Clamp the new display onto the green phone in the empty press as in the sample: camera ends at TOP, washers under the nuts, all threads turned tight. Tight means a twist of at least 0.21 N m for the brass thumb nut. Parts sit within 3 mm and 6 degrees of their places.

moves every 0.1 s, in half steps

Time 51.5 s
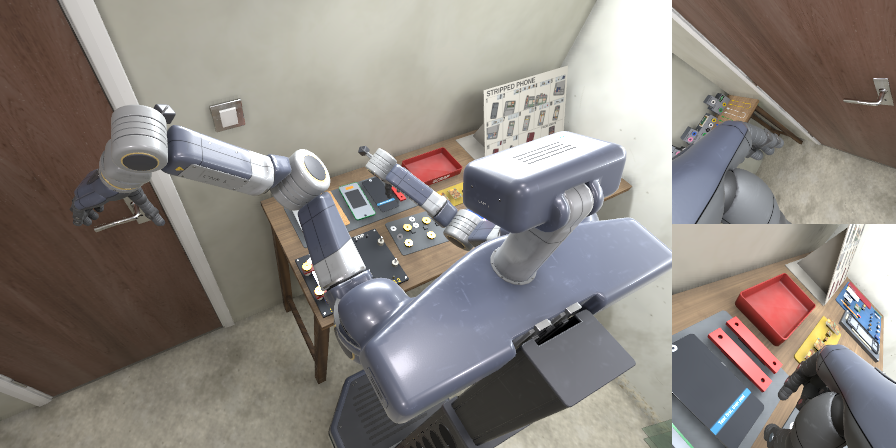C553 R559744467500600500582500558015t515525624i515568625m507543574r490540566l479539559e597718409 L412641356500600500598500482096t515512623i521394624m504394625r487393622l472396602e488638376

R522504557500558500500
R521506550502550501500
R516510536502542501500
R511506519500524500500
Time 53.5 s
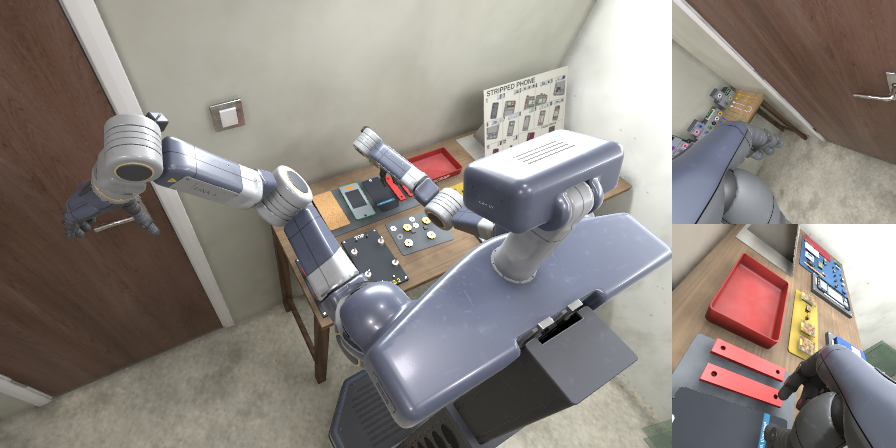C553 R554746479499600499597501525015t515525624i515568625m507543574r490540566l479539559e584706416 L410641347500600500599500488096t515512623i521394624m504394625r487393622l472396602e479645371

B500502552
B500502553
B500501544
B500501528
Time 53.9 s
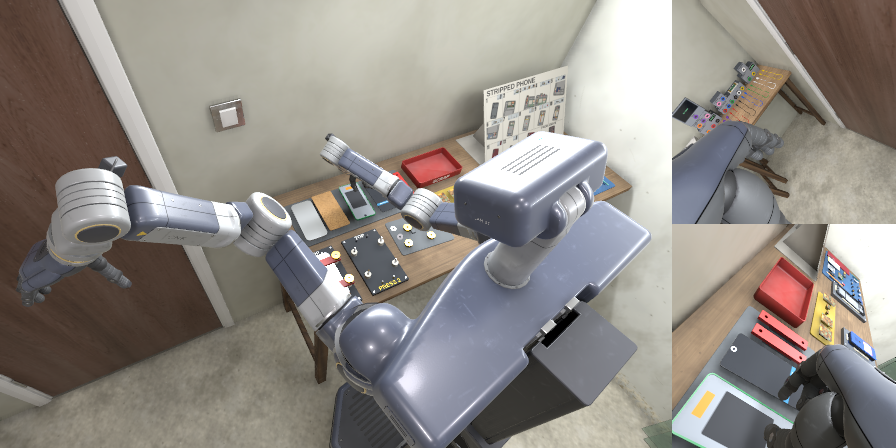C553 R531746473500600500593500538015t515525624i515568625m507543574r490540566l479539559e568705416 L406641322500600500600500502096t515512623i521394624m504394625r487393622l472396602e471645355

hold
hold
hold
hold
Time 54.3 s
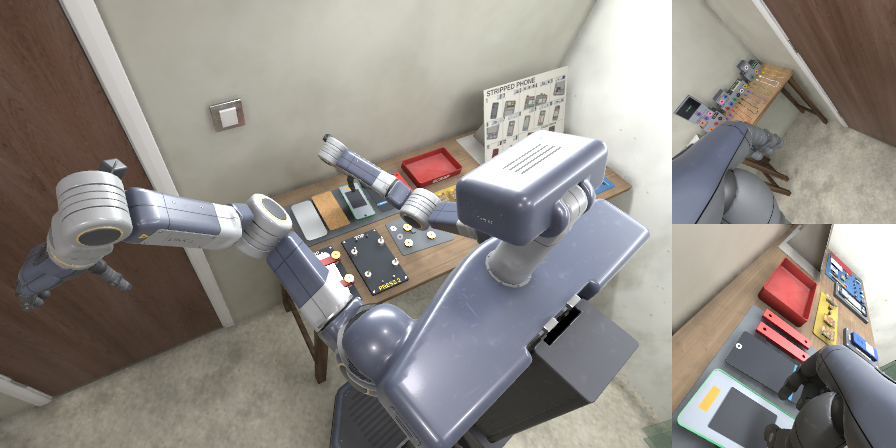C553 R529746473500600499592500539015t515525624i515568625m507543574r490540566l479539559e566705416 L407641320500600500600500503096t515512623i521394624m504394625r487393622l472396602e471645353

hold
R501508496
R502520497
R501522498
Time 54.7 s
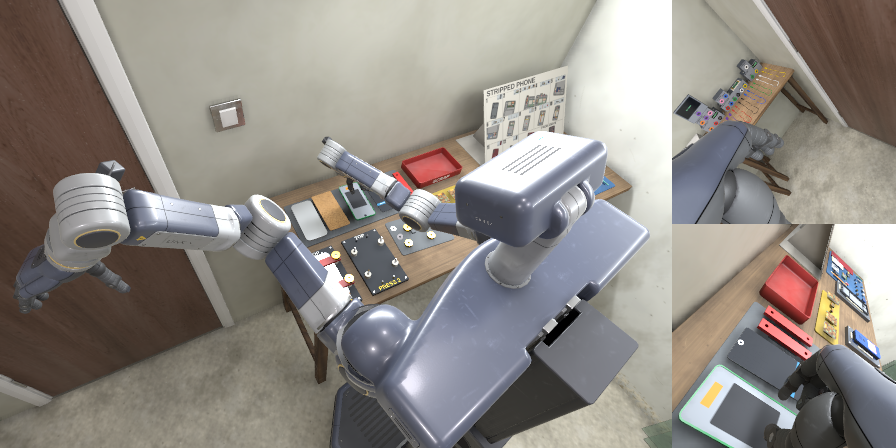C553 R528749472500600500592500539015t515525624i515568625m507543574r490540566l479539559e566706415 L407641320500600500600500503096t515512623i521394624m504394625r487393622l472396602e471645353

R501520498
hold
R503502500
hold
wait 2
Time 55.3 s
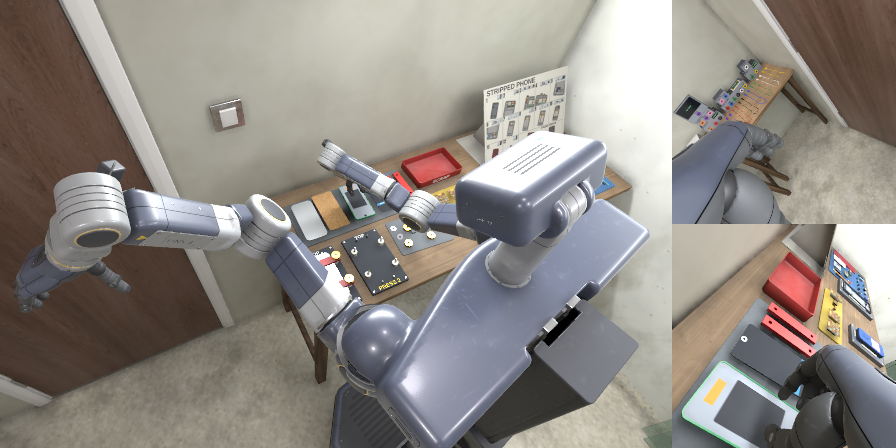C553 R528751472500600500592500539015t515525624i515568625m507543574r490540566l479539559e566706415 L407641320500600500600500503096t515512623i521394624m504394625r487393622l472396602e471645353

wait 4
Rt500499500i500502500m499500501
Rt500491501i500512502m499501511
Rt500478502i502524502m498515535
Rt500469500i506531500m498537547
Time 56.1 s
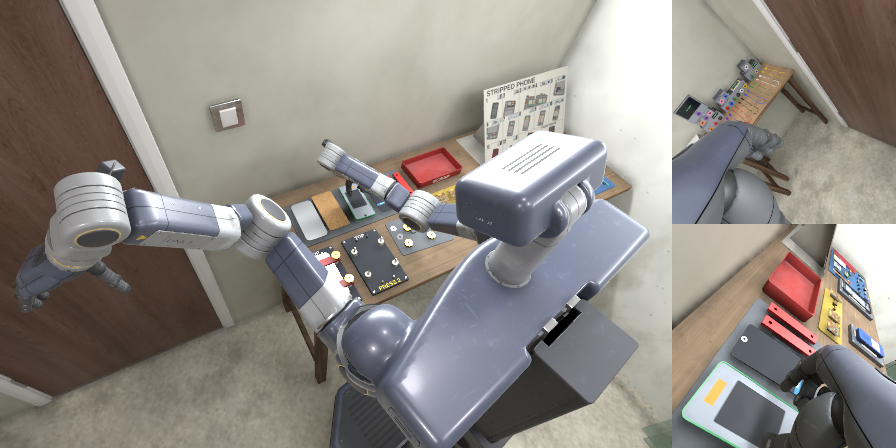C553 R528751472500600500592500539039t514512626i516585628m505548597r490540566l479539559e566706415 L407641320500600500600500503096t515512623i521394624m504394625r487393622l472396602e471645353

Rt501471497i506525497m499558539
Ri506515497m502545519
Rm502528503
Rm502513499
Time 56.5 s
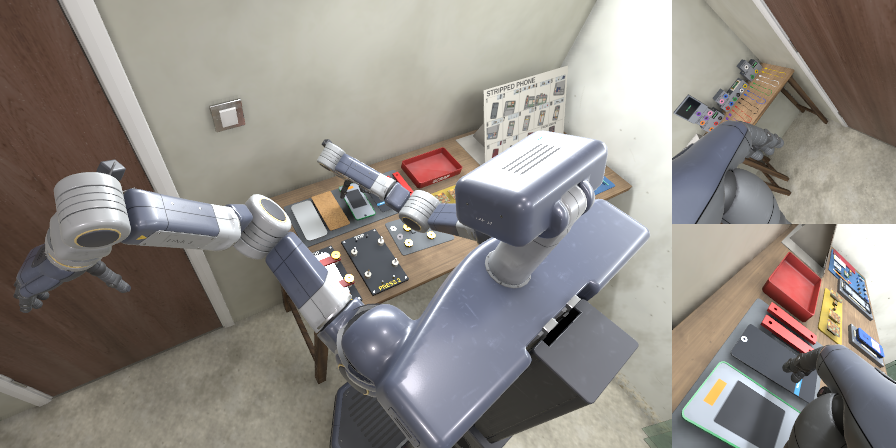C553 R528751472500600500592500539096t515489623i523605625m506601626r490540566l479539559e566706415 L407641320500600500600500503096t515512623i521394624m504394625r487393622l472396602e471645353

hold
Rm500504500
hold
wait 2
R501506498501502498500t499509502i500495501m500495500
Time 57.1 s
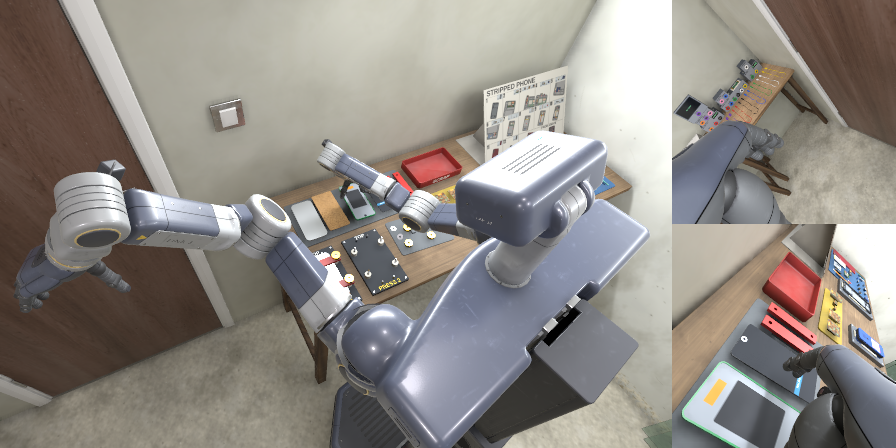C553 R528751472500600500592500539096t516488623i523605624m506607625r490540566l479539559e566706415 L407641320500600500600500503096t515512623i521394624m504394625r487393622l472396602e471645353

R500516497
R501522498i500494501m500495500
R504526498i501495500m500495500
R502526497m500495500
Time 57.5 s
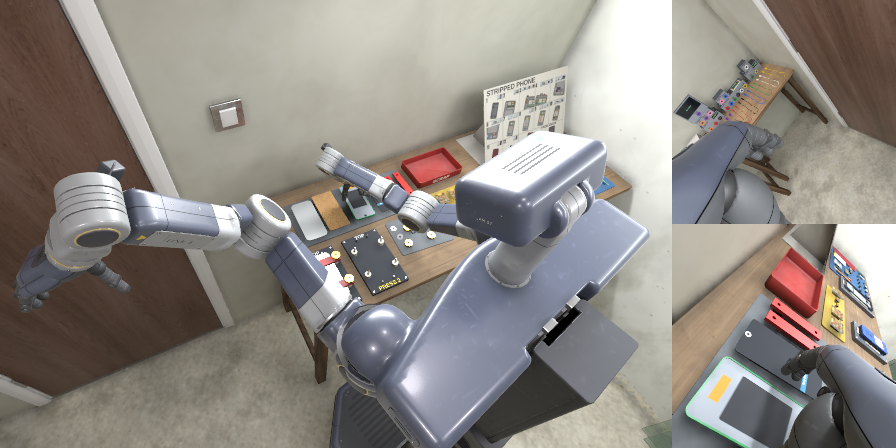C553 R528756472501600500592499538087t515497624i523598626m506601625r490540566l479539559e565706414 L407641320500600500600500503096t515512623i521394624m504394625r487393622l472396602e471645353

R502524497t500504500i500499500m500498500
R503520500t501500500m500498500
R503516500t500499500
R503510500i500499500
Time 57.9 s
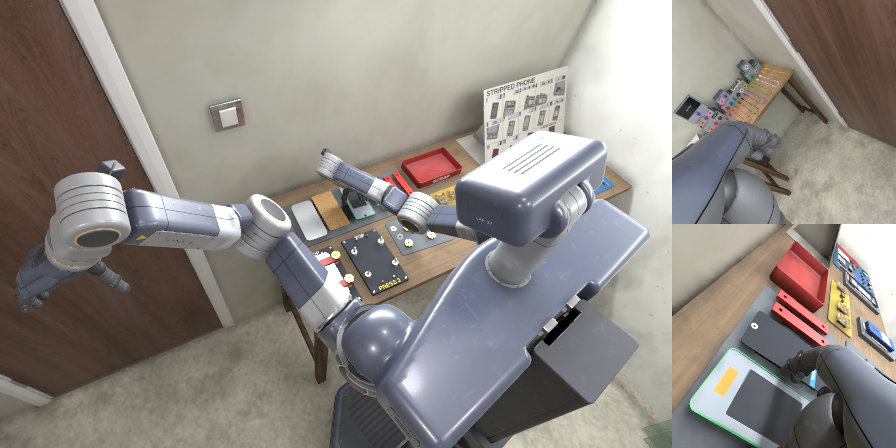C553 R528761472501600500592499538084t515498625i523597626m506597625r490540566l479539559e564706413 L407641320500600500600500503096t515512623i521394624m504394625r487393622l472396602e471645353

Rt500504500i500497500m500496500
R504500498t500504500i500490500m500495500
Rt500504500i500496500m500495500
R504498498t500504500i500497500m500495500
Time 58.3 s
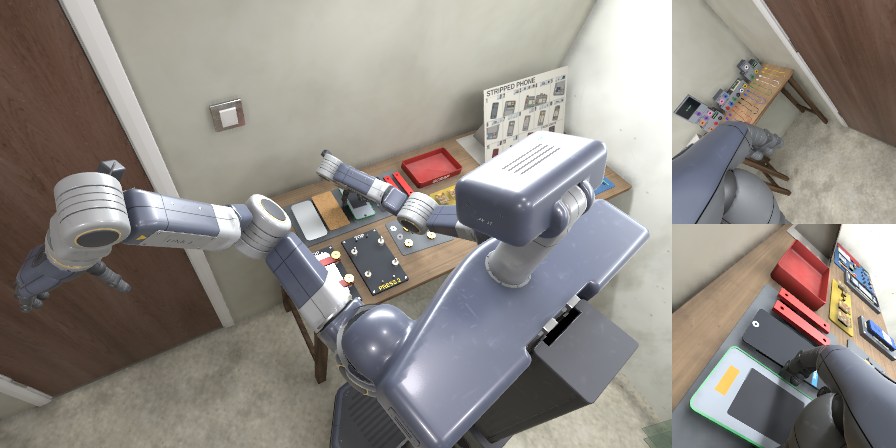C553 R528761472501600500592499538076t515501625i523590626m506593625r490540566l479539559e564707413 L407641320500600500600500503096t515512623i521394624m504394625r487393622l472396602e471645353

R502498497t500504500i500503500m500495500
Rt500499500i500501500m500499500
Rt500504500i500498500m500498500r500500499
R504496498t500509501i500495500m500496500r500500497l500501498
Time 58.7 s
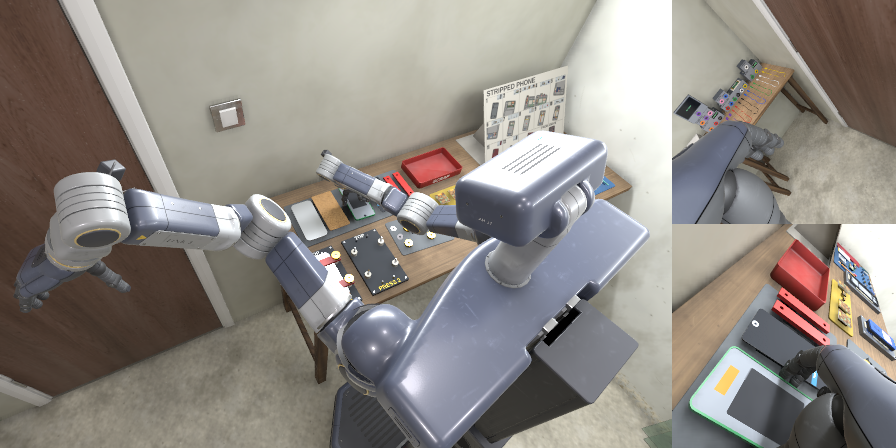C553 R528761472501600500592499538075t515501625i523592626m506591625r490540566l479539559e564707413 L407641320500600500600500503096t515512623i521394624m504394625r487393622l472396602e471645353

R504486498502498501500t500512501i500494500m500495500l501500497
R505472496502492501500r500500497l501501497
R504460491500470500500t500511500i500495500m500493499r500500497l501501497
R507452485500448500500
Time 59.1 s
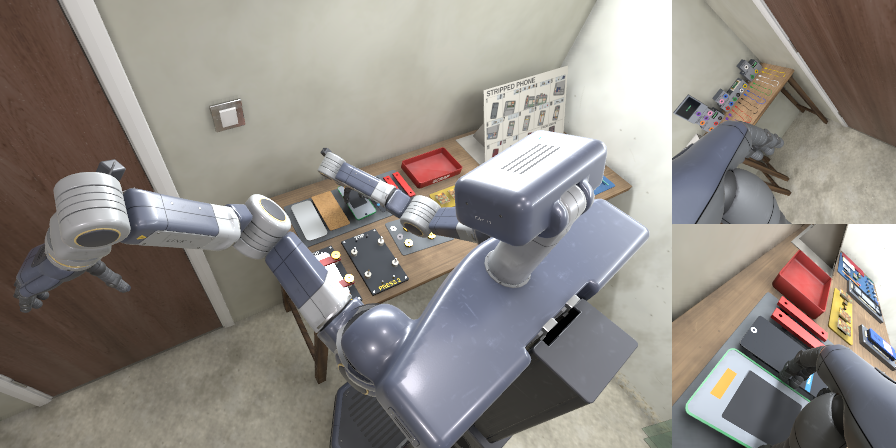C553 R528756471500600501588500548063t515509625i524587626m506587625r490541562l479540556e569711412 L407641320500600500600500503096t515512623i521394624m504394625r487393622l472396602e471645353

R508456476500438500500t500508499i500495500m500494500r500500497l500500498
R510462467500436500500t500493500i500502500m500503501r500500505l500499505
R509474469500448500500t500492500l500499505
R505488484500474500500
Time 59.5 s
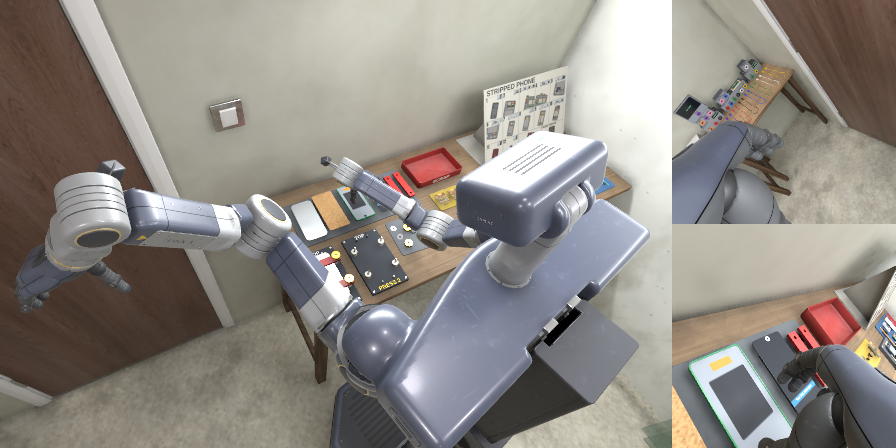C553 R530748465500600501558499581062t515509625i524586626m506586625r490540564l479539558e581721409 L407641320500600500600500503096t515512623i521394624m504394625r487393622l472396602e471645353

hold
R500500500
R500496503t500493500i500507500m500507500
R498488509500502500500t500491500i500509500m500509500
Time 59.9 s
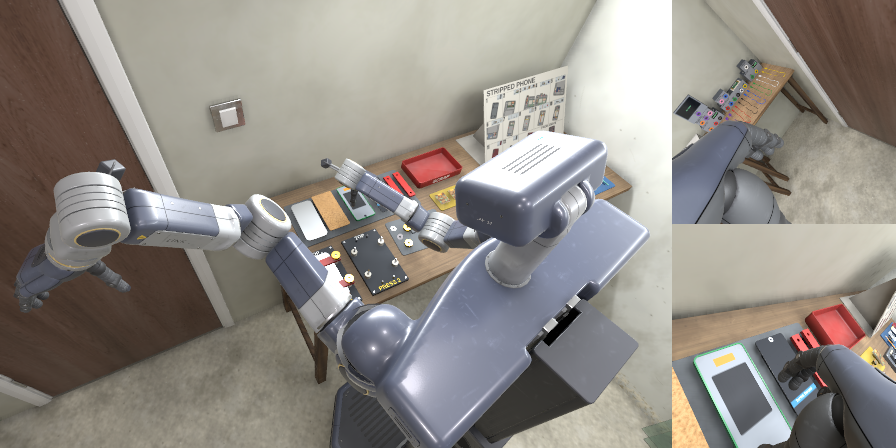C553 R529748465500600501556499583068t515505625i524589626m506588626r490541566l479539560e581721409 L407641320500600500600500503096t515512623i521394624m504394625r487393622l472396602e471645353

R495486516500508500500
R493494520500520500500
R493504520500528500500
R495514516500532500500
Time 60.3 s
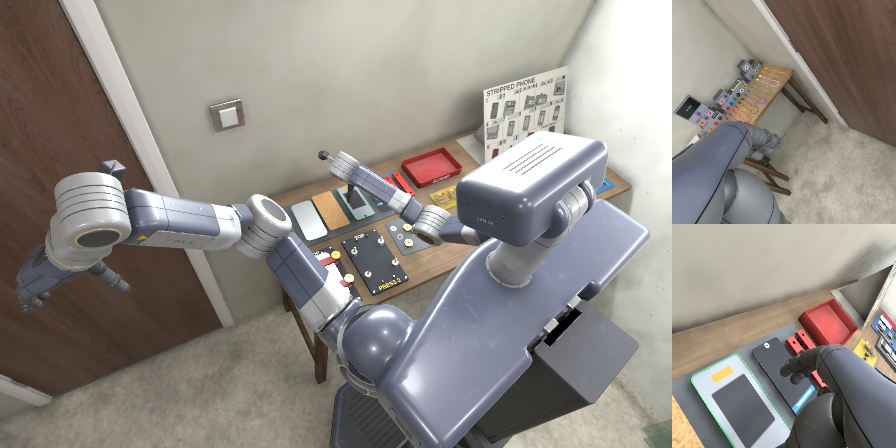C553 R528747469500600501566499575084t515497625i524596626m506596626r490541566l479539560e576717411 L407641320500600500600500503096t515512623i521394624m504394625r487393622l472396602e471645353

R498520513500534500500
R500522507499532502500
R500522503500532503500
R502524501500532500500
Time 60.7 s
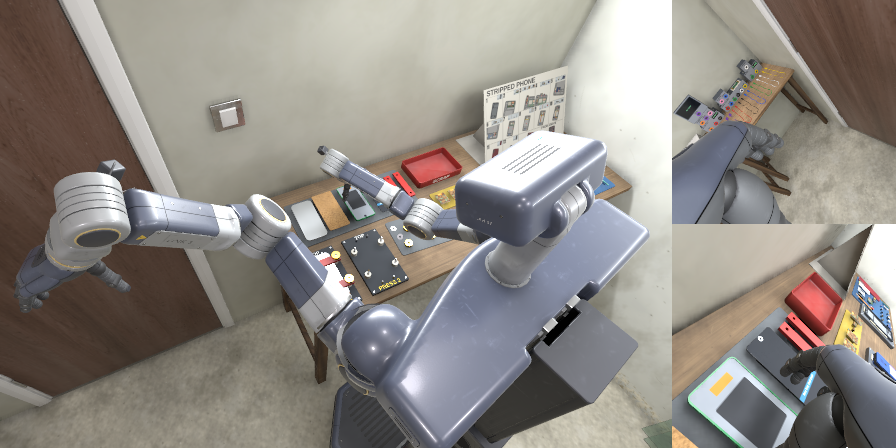C553 R527752471500600500583500555084t515497625i524596626m506596626r490541566l479539560e569711412 L407641320500600500600500503096t515512623i521394624m504394625r487393622l472396602e471645353

R501520498500526500500
R501510498500514500500
R503502500
hold
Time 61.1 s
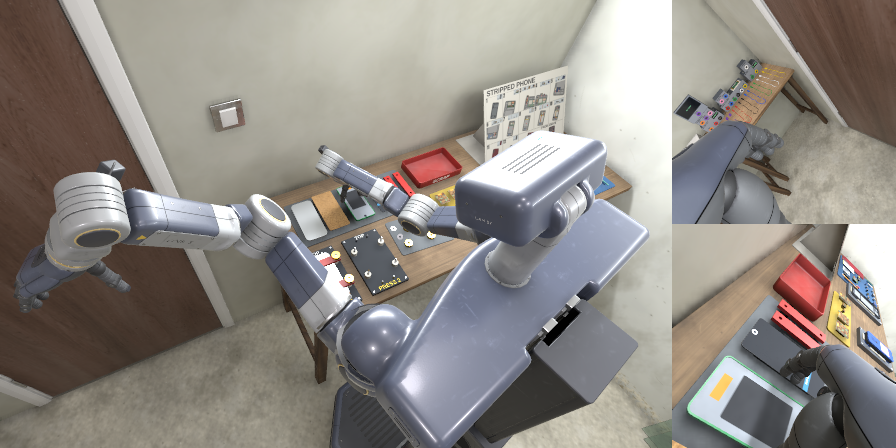C553 R526755471500600500590500545084t515497625i524596626m506596626r490541566l479539560e565708413 L407641320500600500600500503096t515512623i521394624m504394625r487393622l472396602e471645353

hold
R506508499
R507516498500500503500
R505520496
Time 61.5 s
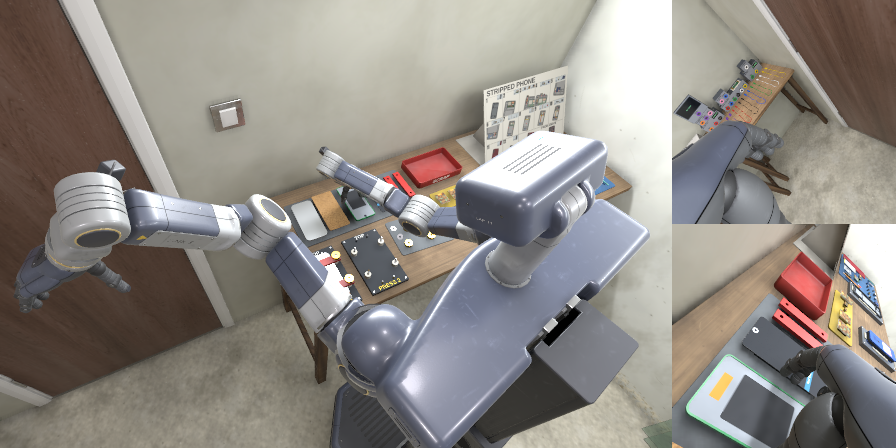C553 R527757471500600500589500545084t515497625i524596626m506596626r490541566l479539560e566709412 L407641320500600500600500503096t515512623i521394624m504394625r487393622l472396602e471645353

R504520498
R503518500
R503514500
R501508498
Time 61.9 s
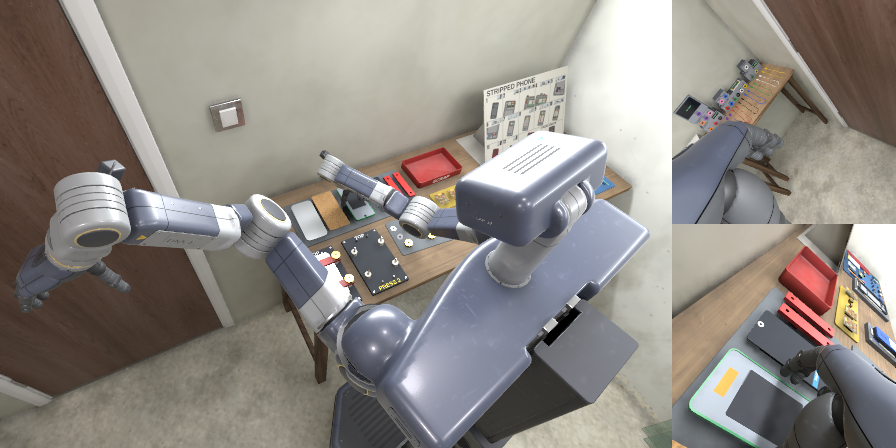C553 R527761471499600500589501545084t515497625i524596626m506596626r490541566l479539560e566710412 L407641320500600500600500503096t515512623i521394624m504394625r487393622l472396602e471645353

R502504497t500502500i500497500m500496500
R504500498t500509500i500491500
Ri500496500m500495500
R504498498t500502500i500497500m500495500
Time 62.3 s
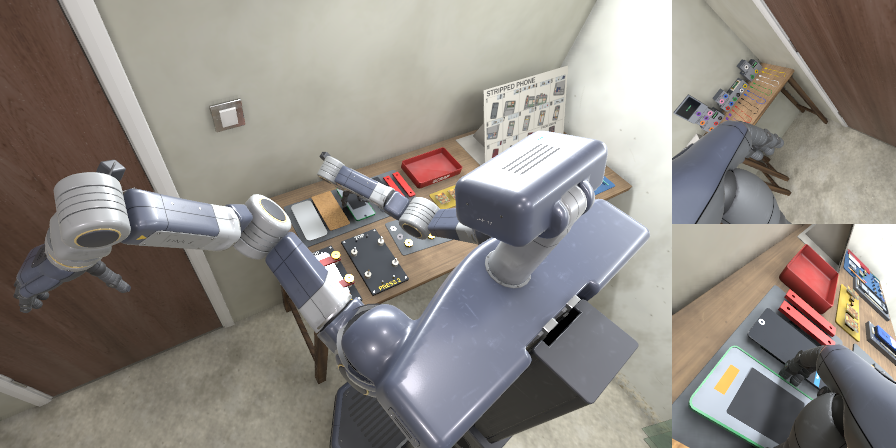C553 R527762471499600500589501545075t515502625i524591626m506593626r490541566l479539560e566710412 L407641320500600500600500503096t515512623i521394624m504394625r487393622l472396602e471645353

Rt500498500i500501500m500499500
Rt500502500i500497500m500498500r500500499
Rt500509500i500496500m500498499r500500497l500500498
Rt500512500i500494500m500495499l501500497
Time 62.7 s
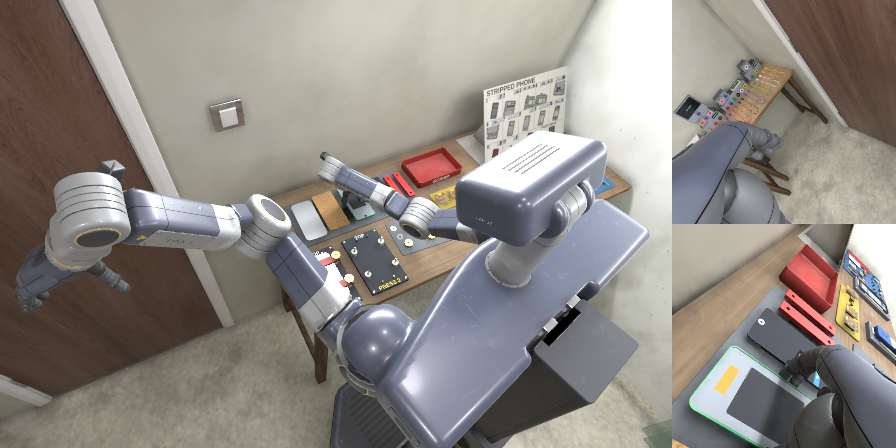C553 R527762471499600500589501545073t515503625i524591625m506591625r490541564l479539559e566710411 L407641320500600500600500503096t515512623i521394624m504394625r487393622l472396602e471645353

Rr500500497
Rt500511500i499493500m500493500r500500497l501501497
Rr500500497
Rt501511500r500500497l500500498
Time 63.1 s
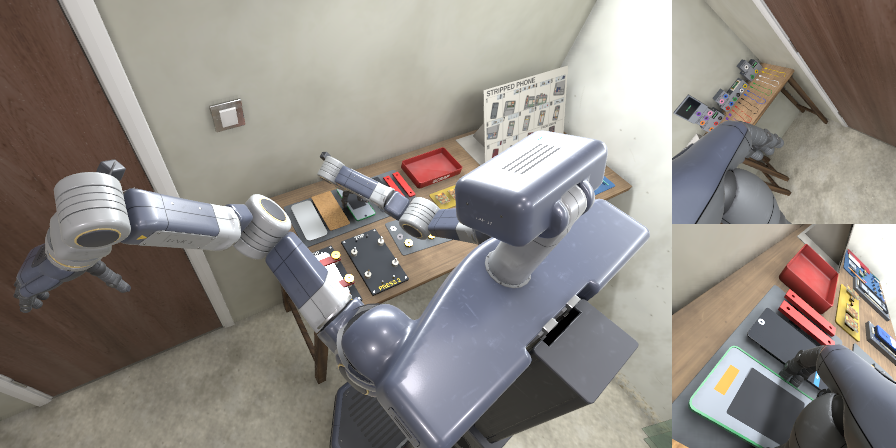C553 R527762471499600500589501545072t515503625i523590625m506590625r490541561l479540555e566710411 L407641320500600500600500503096t515512623i521394624m504394625r487393622l472396602e471645353

Rr500500497l500500498
hold
Rr500501497l500501498
R502486497
R504472495500494500500
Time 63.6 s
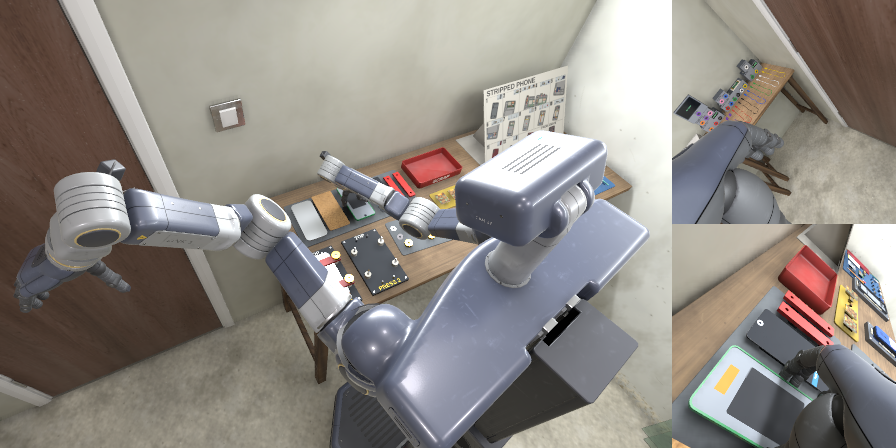C553 R527760471499600500589501545072t515503625i523590625m506590625r490541557l479540552e566710411 L407641320500600500600500503096t515512623i521394624m504394625r487393622l472396602e471645353

R506460492500470500500r499501499l500501499
R505454486500448500500
R508456476500438500500
R510460467500436500500t500512500i500494500r500501499l500501499e560540488
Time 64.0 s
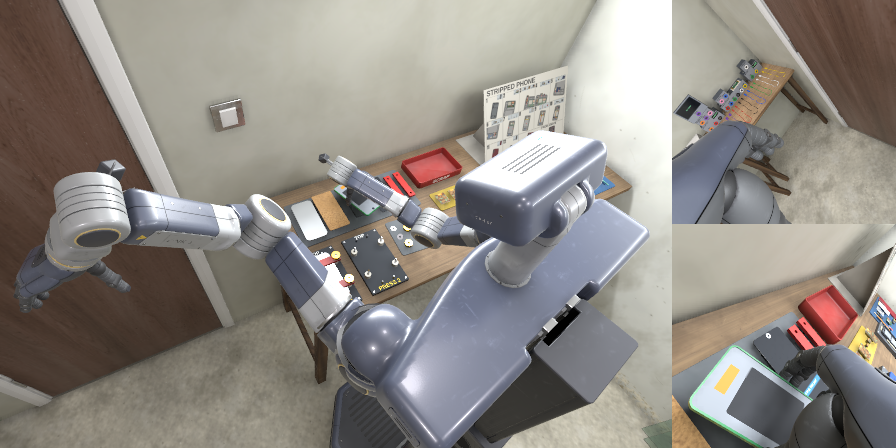C553 R528751467499600500565501576072t515503625i523590625m506590625r490542557l478541552e576718409 L407641320500600500600500503096t515512623i521394624m504394625r487393622l472396602e471645353

R510468460500438500500e559538485
R511476456500438500500e557536478
R511482453500436500500
R511486453500436500500
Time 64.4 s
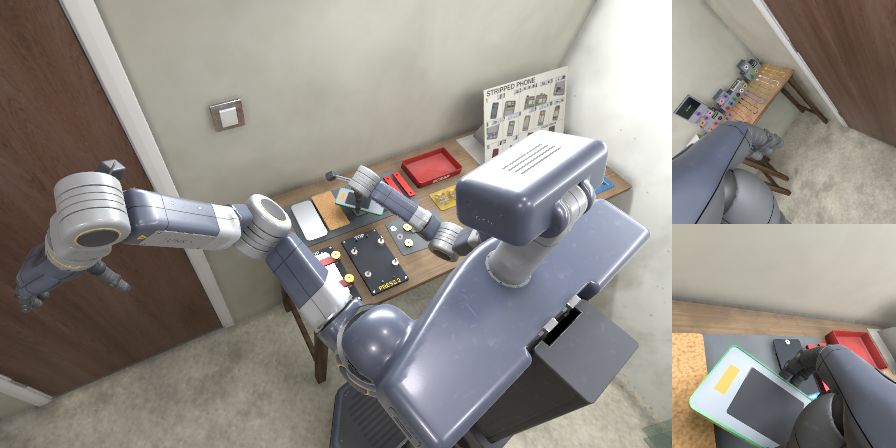C553 R530746457500600500522500598071t515503624i524590625m506590625r490543556l478542551e589727404 L407641320500600500600500503096t515512623i521394624m504394625r487393622l472396602e471645353

R512492451500438500500
R513496450500438500500
R512498448500436500500
R513498450500436500500
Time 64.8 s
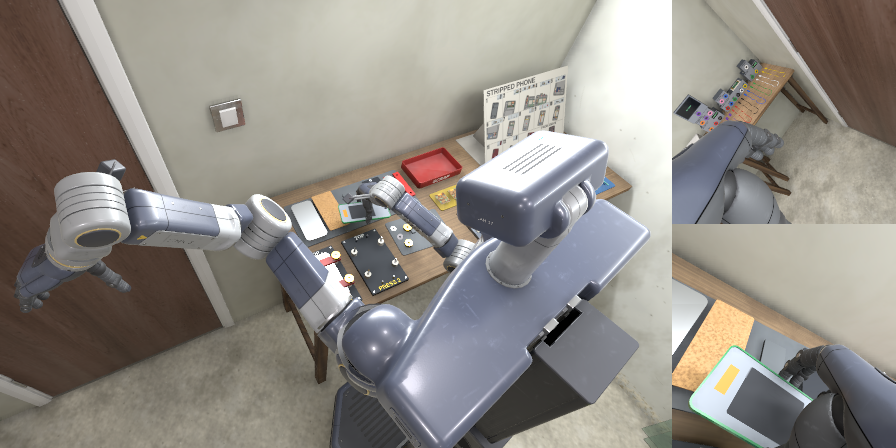C553 R532745446500600500473500596071t515503624i524590625m506590625r490543556l478542551e600733393 L407641320500600500600500503096t515512623i521394624m504394625r487393622l472396602e471645353

R512498451500438500500
R512500451500438500500
R513500450500436500500
R513498450500436500500
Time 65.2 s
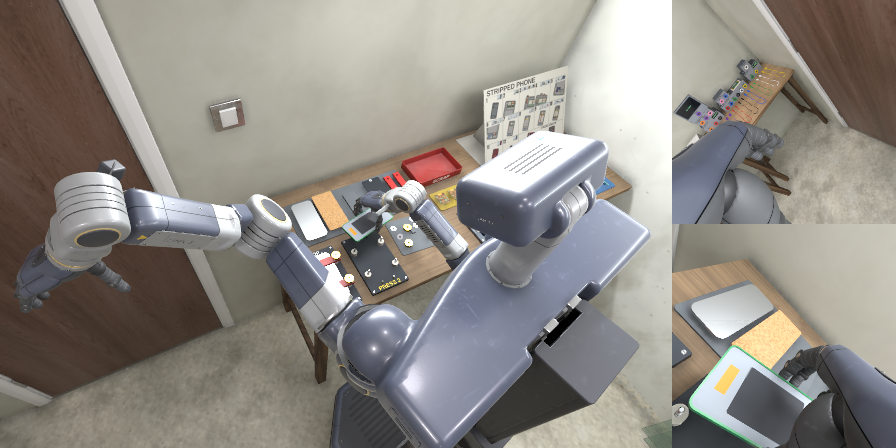C553 R535745435500600500431500573072t515503624i524590625m506590625r490543556l478542551e606737382 L407641320500600500600500503096t515512623i521394624m504394625r487393622l472396602e471645353

R513500450500438500500
R512502451500436500500
R512502451500436500500
R514504452500436500500
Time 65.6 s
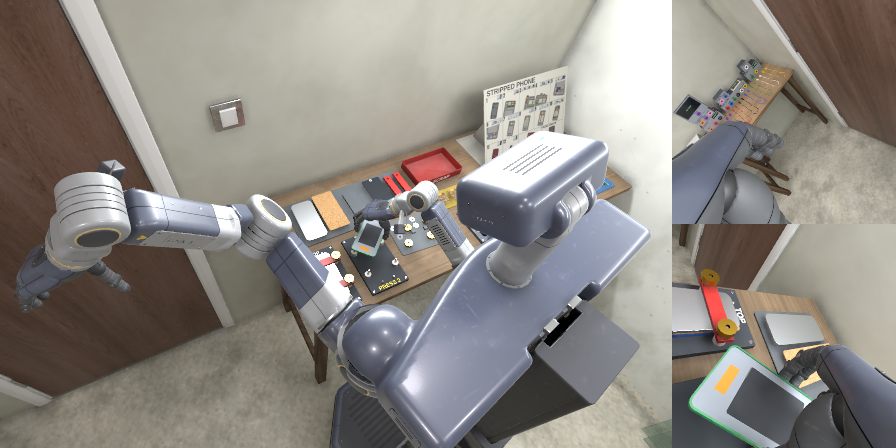C553 R537746424500600500405500532071t515503624i524590625m506590625r490543556l478542551e608738375 L407641320500600500600500503096t515512623i521394624m504394625r487393622l472396602e471645353

R514510452500436500500
R512516454498438499500
R511524458498438499500
R509532464500438500500e508498516
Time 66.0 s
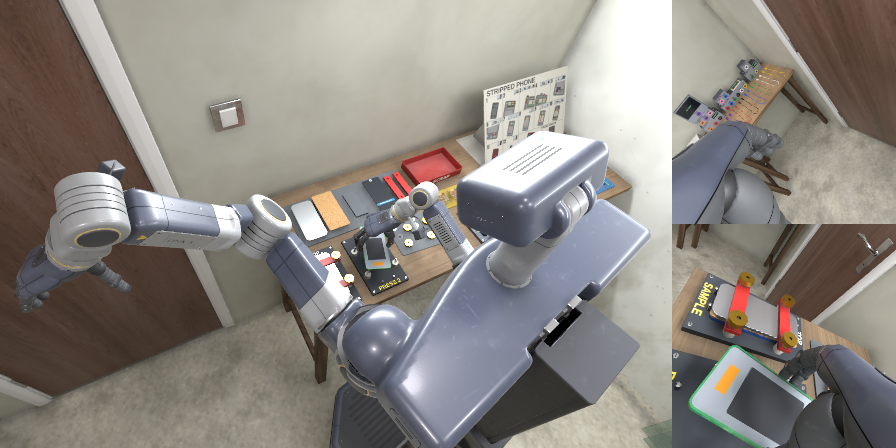C553 R539751415500600500401500484071t515503624i524590625m506590625r490543556l478542551e608738374 L407641320500600500600500503096t515512623i521394624m504394625r487393622l472396602e471645353

R508536476500442500500
R507534488500450500500
R502522494500470500500
R502506497500490500500
